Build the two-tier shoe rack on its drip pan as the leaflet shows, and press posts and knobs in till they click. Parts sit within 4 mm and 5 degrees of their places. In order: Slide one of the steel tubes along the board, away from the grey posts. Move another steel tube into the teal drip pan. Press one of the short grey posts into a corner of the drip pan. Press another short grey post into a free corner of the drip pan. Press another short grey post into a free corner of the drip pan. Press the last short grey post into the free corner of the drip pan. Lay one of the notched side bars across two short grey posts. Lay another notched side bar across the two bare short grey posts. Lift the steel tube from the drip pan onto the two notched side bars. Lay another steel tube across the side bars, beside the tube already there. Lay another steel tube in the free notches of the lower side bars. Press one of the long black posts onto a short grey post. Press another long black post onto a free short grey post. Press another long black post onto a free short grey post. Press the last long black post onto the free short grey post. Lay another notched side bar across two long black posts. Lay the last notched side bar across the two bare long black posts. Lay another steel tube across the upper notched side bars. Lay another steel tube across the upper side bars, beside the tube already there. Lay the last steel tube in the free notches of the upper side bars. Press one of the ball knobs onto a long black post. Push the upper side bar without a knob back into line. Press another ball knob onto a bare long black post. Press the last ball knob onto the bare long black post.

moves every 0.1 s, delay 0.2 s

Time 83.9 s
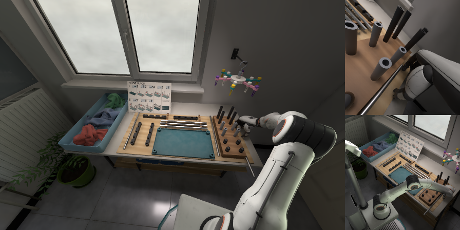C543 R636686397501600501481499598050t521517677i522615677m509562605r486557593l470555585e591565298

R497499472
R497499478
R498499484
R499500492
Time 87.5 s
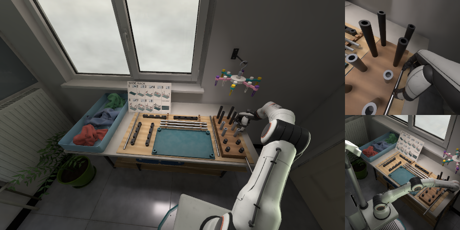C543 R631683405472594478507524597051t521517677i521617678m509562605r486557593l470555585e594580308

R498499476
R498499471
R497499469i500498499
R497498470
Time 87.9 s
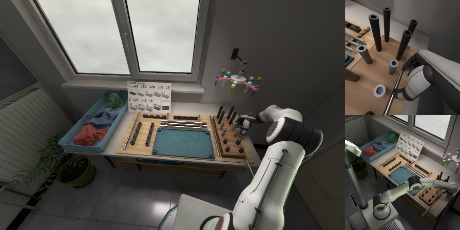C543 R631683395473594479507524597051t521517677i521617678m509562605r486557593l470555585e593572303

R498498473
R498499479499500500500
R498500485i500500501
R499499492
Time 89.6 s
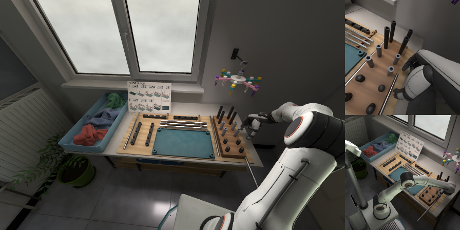C543 R632658381480596481508521597051t521517677i521616678m509562605r486557593l470555585e582552286

R477467499498498493500
R465480502497498492500
R452494504496498492500
R442505505495498491500
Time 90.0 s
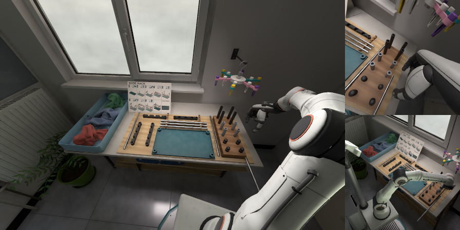C543 R626641380491598481508520598051t521517677i521616678m509562605r486557593l470555585e572544280

R437510506494498491500
R435511507495498491500
R436512506495497491500
R436512506495497492500
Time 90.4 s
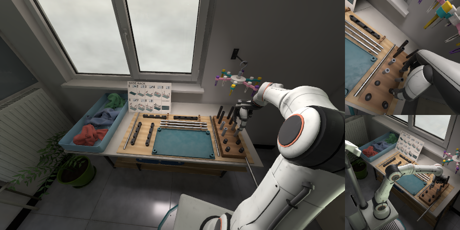C543 R602643382506596474509526596051t521517677i521616678m509562605r486557593l470555585e559540277

R437513507494498492500
R442513508495499492500
R451515513496498492500
R465516520497497492500
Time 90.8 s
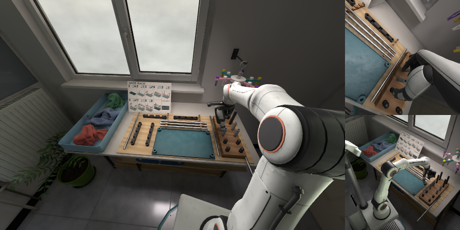C543 R576648385520592467510532594051t521517677i521616678m509562605r486557593l470555585e551540280

R484517529499497492500
R502518537501497493500
R516519543502497493500
R524520547503497493500
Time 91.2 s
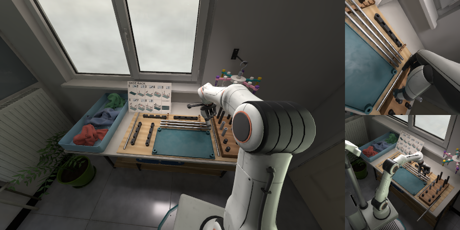C543 R564655396534587465511534594051t522517677i521616678m509562605r486557593l470555585e546548294

R528521549503496493500
R530521550504496493500
R529520549504496493500
R529519548504496492500
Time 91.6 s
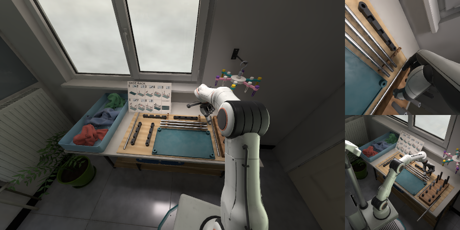C543 R574664417544584468510531595051t521517677i521616678m509562605r486557593l470555585e548563312

R526517542504496493500
R520513532504497495500
R514510520503498497500
R509510509502498498500
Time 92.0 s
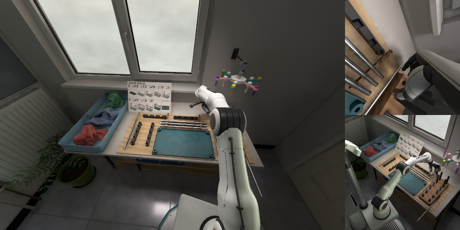C543 R585673437554580473508527596051t521517677i521616678m509562605r486557593l470555585e550581325

R505508502
hold
hold
R501498499501500500500
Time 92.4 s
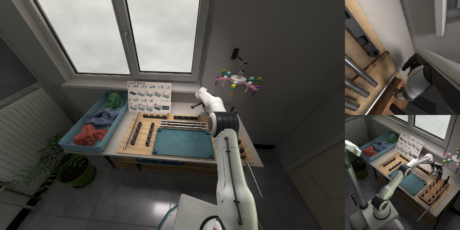C543 R587677441556579475507526596051t522517677i521616678m509562605r486557593l470555585e550585327

hold
hold
hold
hold
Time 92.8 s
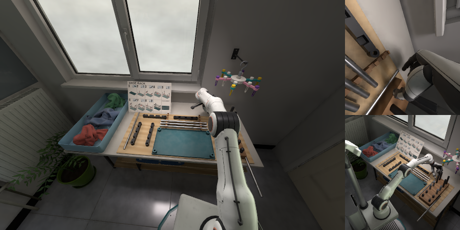C543 R588677441556579475507525597051t522517677i521616678m509562605r486557593l470555585e550584326

R502499498
hold
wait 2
R500505499
R501510500
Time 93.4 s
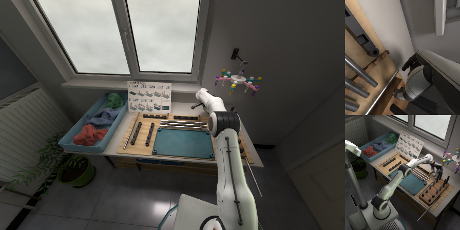C543 R588677441556579475507525597051t522517677i521616678m509562605r486557593l470555585e550584326

R501512499
R501510497
R500506494
R500501491
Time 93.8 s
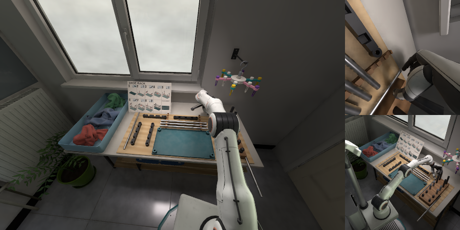C543 R588682441556579475507525596051t522517677i521616678m509562605r486557593l470555585e550586327

R499498489501501500500i500499500
R499499486
R499499481
R499499475i500498500
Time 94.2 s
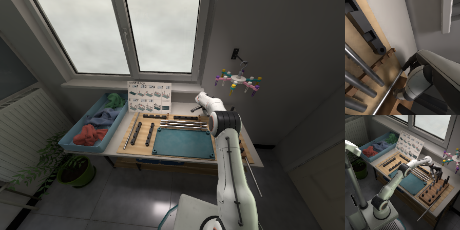C543 R588682437556579476508524597051t522517677i521617678m509562605r486557593l470555585e550581325

R498499470
R497499467i500498499
R497499466
R498499466
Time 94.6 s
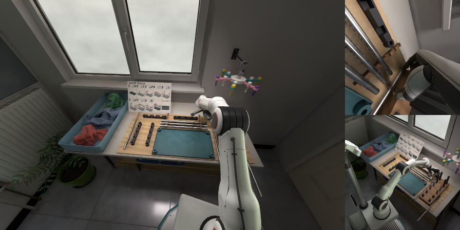C543 R587682425556579476507524597050t521517677i521616678m509562605r486557593l470555585e550570318

R498499467
R498499467
R498499466i500500501
R498499466
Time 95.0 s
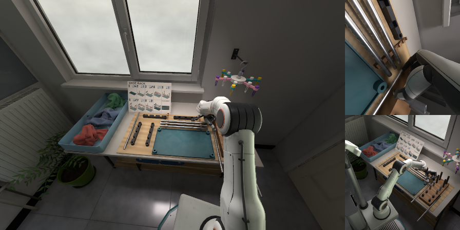C543 R585682411556579477507523597050t521517677i521616677m509562605r486557593l470555585e549560310

R497499466
R497499467
R498499469
R499499473
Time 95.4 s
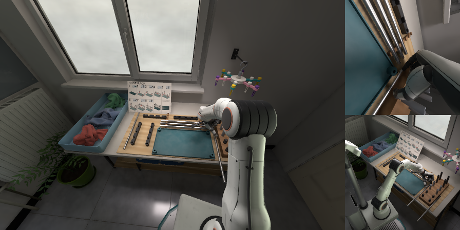C543 R584682396556579477507523597051t521517677i521617678m509562605r486557593l470555585e548553301

R499500478
R499500484
hold
R500499497
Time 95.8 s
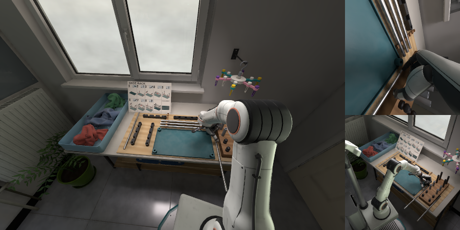C543 R583682387556579476507524597051t521517677i521616678m509562605r486557593l470555585e548549296

hold
hold
R500486499t500503500i500497500
R500472498499499500500t500506496i500492491
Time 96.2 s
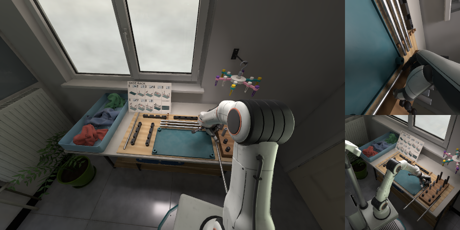C543 R583682386556579476508524597050t521517677i521616678m509562605r486557593l470555585e548549296

R500462495499496502500t501510487i501488482
R500463490499493504500t501511479i502489480
R500472484498489506500t500504488i502491488
R500484480497485508500t501503491i502490496
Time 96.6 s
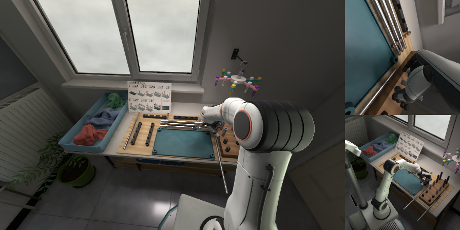C543 R583668384555580478501525597031t523529663i523602660m509562605r486557593l470555585e549542285

R501491480497484508500t501507497i501489500
R501494483498486507500t502512497i501495500
R501496485498488507500i501496500
R501497485498489507500i500498500
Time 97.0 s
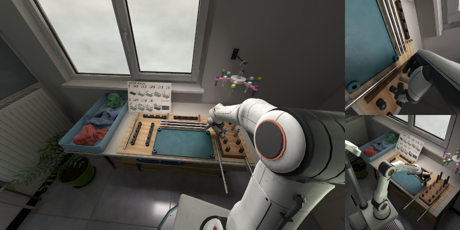C543 R582664377551585487477528593017t524537655i525591657m509562605r486557593l470555585e551538273

R502497485498489506500t500501500
R502498485498489506500t500501500
R501498486498489507500t499499500
R501498486498489507500t500502499i501496498m500500499r500500499l500500499
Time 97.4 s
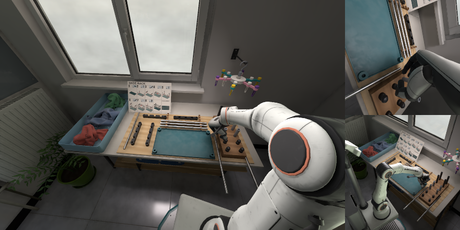C543 R582663371545589493458528586012t525542655i525589657m509562605r486557593l470555585e552536267

R501497484497487507500t500502500i500499500m500501500r500500501l501500500
R501497480497485508500t500503499i500497499r500500499l500500499
R501497479497483509500t500501500i500501500m500500501r500500501l500500501
R501497477496481510500i500501500
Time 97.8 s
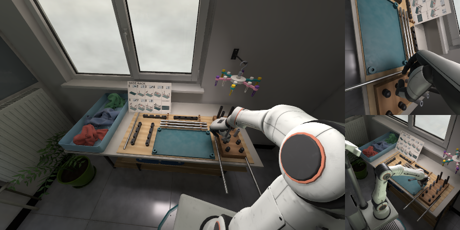C543 R582662364537593498439526575009t525544654i525588657m509562605r486557593l470555584e553535263

R502497474496478511500
R502496473496477512500l501500500
R501496473495477512500
R501499473494477512500
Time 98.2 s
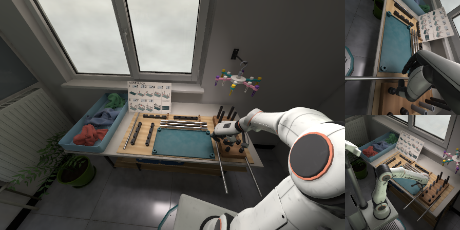C543 R581661354522597504415517549009t525545654i525588656m509562605r486557594l470555585e556536264

R502503473494477512500
R502515477495480510500
R501528481495485508500
R500541487496490505500
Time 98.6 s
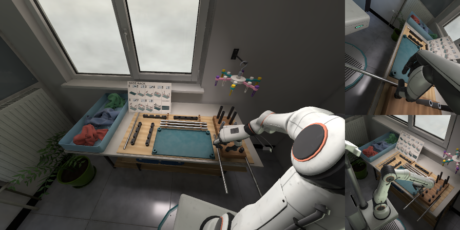C543 R581662343505600503402504518009t525545654i525588656m509562605r486557594l470555585e563538271

R500547494
R500541498499499500500
R500530498499500500500
R500516498
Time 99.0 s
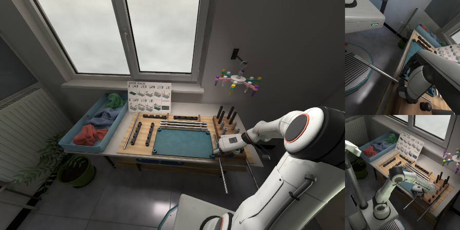C543 R580681340500600500400500508009t525545654i525589656m509562605r486557594l470555585e572545282

R500505499
hold
hold
hold
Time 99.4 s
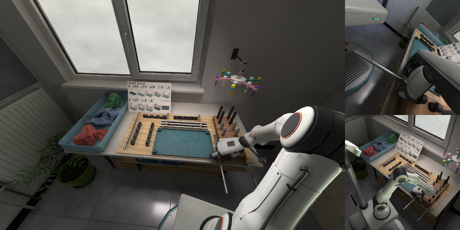C543 R580685340500600499400500508009t525545654i525589656m509562605r486557594l470555585e574547285

hold
hold
R499500499
R499500500
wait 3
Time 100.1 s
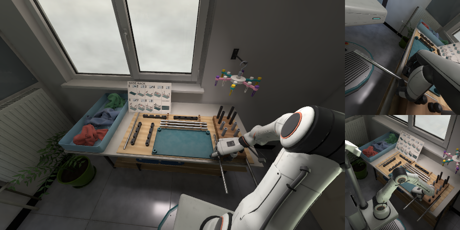C543 R580685340500600499400500508009t525545654i525589656m509562605r486557594l470555585e573547285

R500507499
R501515500500499499500
R501516500
R500511499
R500505499
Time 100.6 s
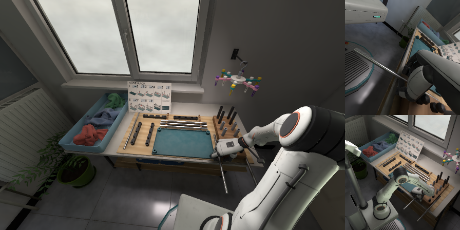C543 R580690340500600499400501508009t525545654i525589656m509562605r486557594l470555585e575549287

hold
hold
hold
R500502499500500499500
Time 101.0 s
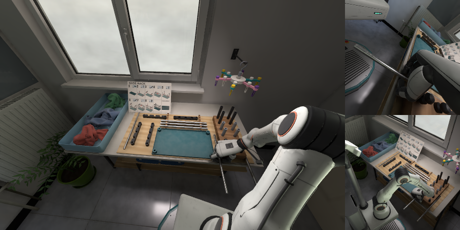C543 R580691340500600499400500507009t525545654i525589656m509562605r486557594l470555585e576549288

hold
hold
R500502498t500505500i500495500
hold
Ri501495500
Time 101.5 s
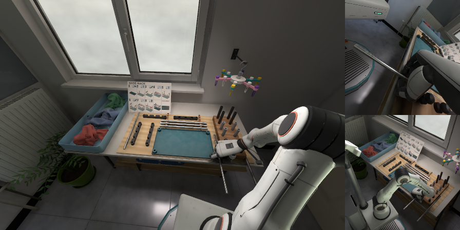C543 R580691340500600500400500508007t525546654i525588657m509562605r486557594l470555585e576549288

Rt500503500i500499500
Ri500501500
Rt500500499i500497498r500500499l500500499
R500502498t501505497i502491496m500500496r500500496l500500497
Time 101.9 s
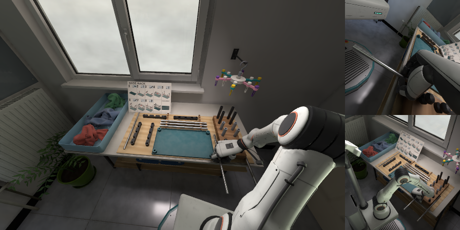C543 R580691340500600500400500508001t525550654i525585657m509562605r486557594l470555585e576549288

R500501498t501510495i502487494l501500496
R501499498t501512494i502488494m500500495r500500496l501501496
R501496498t502513494i502488494m500500495r500500496l501501496
R500492499m500500496r500500496l501501496
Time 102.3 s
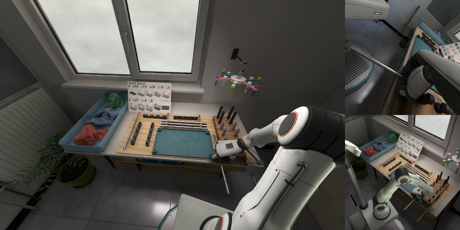C543 R580691340500600500400500507000t525551654i526581655m509562601r486557590l470556581e576549288

R500489499t502514494m500500496r500501496l501501497
R500487499i503487494m500500496r500501496l500501497
R500487499m500500496r500501496l500501497
R500492499m500500496r499501496l500501497
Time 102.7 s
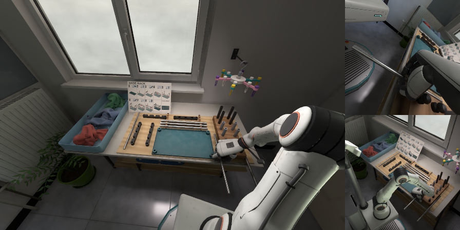C543 R581687340501600500400501508000t525551654i527581656m509562595r486558585l470557576e574547285

Rm500500496l500501497
Rm500501497r499502498
hold
Rm500502498r500502499l500501499
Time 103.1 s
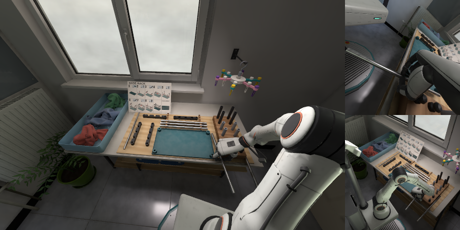C543 R581686339501600499400501508000t525552654i528581657m509563590r485560580l469559573e573546284

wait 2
R498489500
R495480501
R487480503500501500500
R478486505500502501500
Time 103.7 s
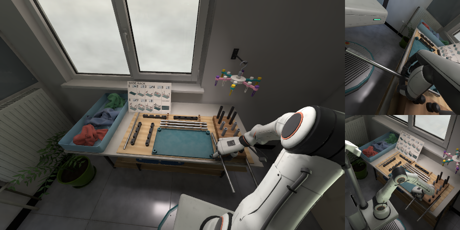C543 R580681340501600500400501508000t525552654i528581657m509564589r486561580l469560572e571545282

R467492508501503501500
R457497511501504500500
R448500513501504500500
R444500515502504501500
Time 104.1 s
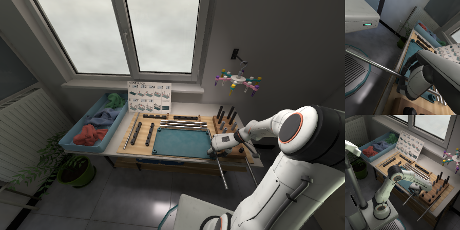C543 R566678344501600500401501512000t525552654i528581657m509564588r486561580l469560572e565542279

R445500515502504501500
R450500512502504501500t503513494
R459500510502503501500
R470501507502502501500
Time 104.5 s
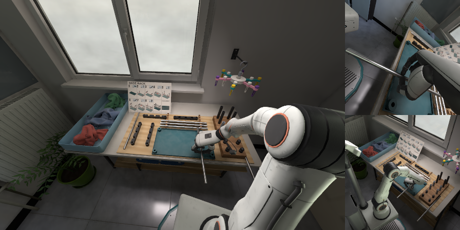C543 R543678350502600501402502518000t525552654i528581657m509564588r486561580l469560572e556540279

R482507505
R492512502
R498514500
R501512499501501501500
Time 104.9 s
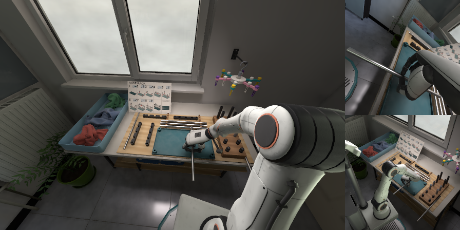C543 R534681352502600502402501519000t525552654i528581657m509564588r486561580l469560572e554541282

R501506499
R501501499
hold
hold
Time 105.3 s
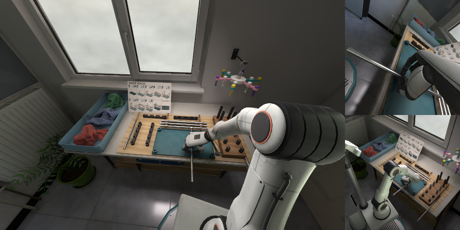C543 R534685352501600502402500520000t525552654i528581657m509564588r486561580l469560572e554542284

Rt504514493
hold
hold
R500502499500499500500
R501506499500498500500
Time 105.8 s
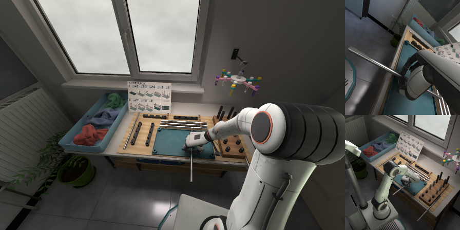C543 R534685352501600502402500520000t526551654i528581657m509564588r486561580l469560572e554542284

R501507500500498500500
R501505500500498500500
R500503499
hold
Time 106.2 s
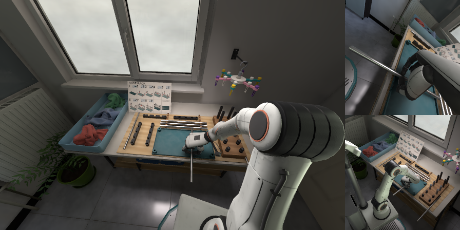C543 R534688353501600502402500518000t526551654i528581657m509564588r486561580l469560572e555544287

hold
Rt502507497i500493497
R500502499t500500501i500499500
Rt500499500i500501500
Rt500498500i500502500
R501502499t500498500i500503500
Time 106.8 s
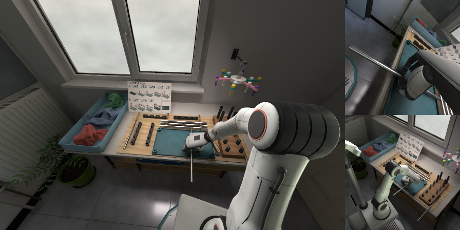C543 R534688353501600502401500517001t526550654i528581656m509564588r486561580l469560572e555544287

Rt500498500i500503500
R500498499t500496500i500504500
R500496499i500502500
Rt500499500i499502500m500498506r500499502l501498504
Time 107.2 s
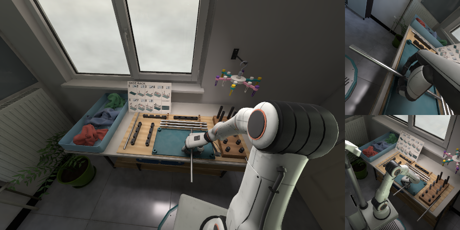C543 R534689353501600502401500517005t525548654i528585656m509564588r486561580l469560572e555544287

Ri498501500m500497510r500497509l500499505
Rt499501500m500497511r500499507l501497508
Rm500500509r500499503l500499504
R500497499i499500500m500501506r500500503l500500502
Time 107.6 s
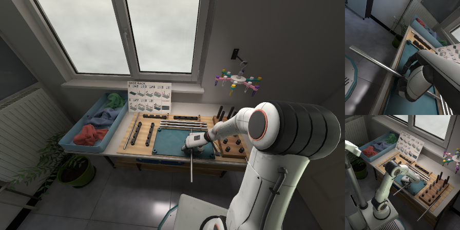C543 R534688353501600502401500517007t525546654i526587656m509561597r486558586l469558576e555544287

R500488499m500501504l501500502
R501477499r500500503l501500502
R501467499r500500503l500500502
R500462499r500500503l500500502
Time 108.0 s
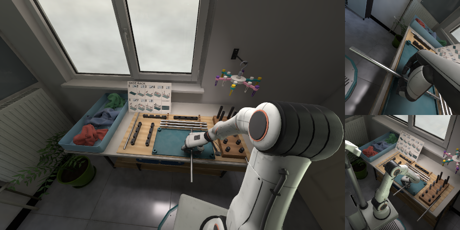C543 R534684352501600502401500517007t525546654i525587656m509562605r486558590l469557581e554542283

R500466500
R500474500r500499502l501499501
R500486499l501499501
hold
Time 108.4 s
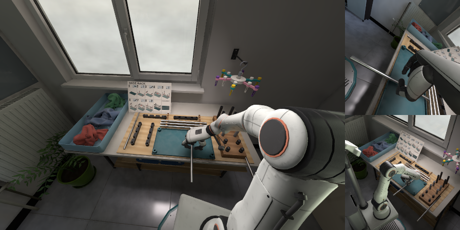C543 R534670353501600503401501517007t525546654i525587656m509562605r486558593l469557583e552538273

Rl501499501
hold
B500500501
B499499511
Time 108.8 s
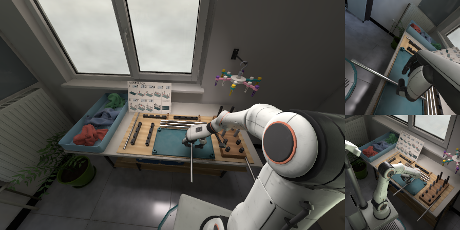C543 R534668353501600502401501517007t525546654i525587656m509562605r486557594l470555584e552538273

B498498528
B497496544
R500499499500500500500 B496495554
B495495554
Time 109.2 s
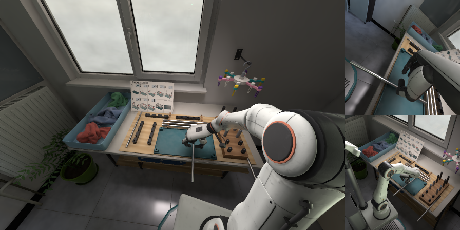C543 R534668353501600502401500517007t525546654i525587656m509562605r486557594l470555585e552538273

B496497546
B498498532
hold
hold
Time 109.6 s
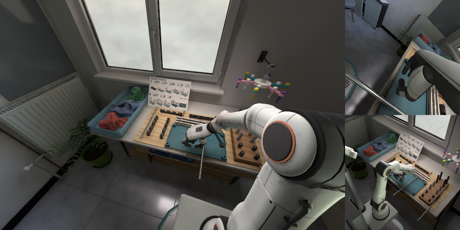C543 R534668353501600502401501517007t525546654i525587656m509562605r486557594l470555585e552538273

hold
hold
R500500499
R500505499e500506500
